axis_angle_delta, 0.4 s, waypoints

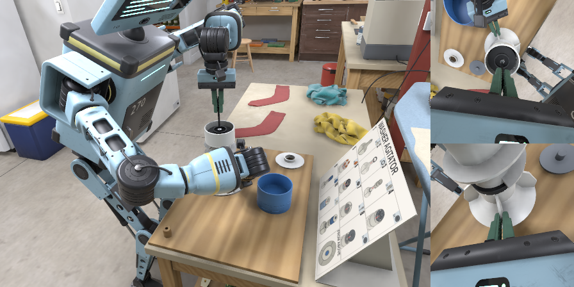R 472 -126 820, -46 48 -75, 72 69 0, 5. L 417 -67 1052, 0 0 -100, -98 -22 0, 6. Camera 698 -890 1443, -29 81 -51, 95 31 -5

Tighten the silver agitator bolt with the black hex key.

right position: 0.0 0.0 0.0; rotation: 0.04 0.25 0.97 0.3; gripper: 0.0
left position: -0.1 -0.1 0.1; rotation: 0.00 0.00 1.00 54.0; gripper: 0.0
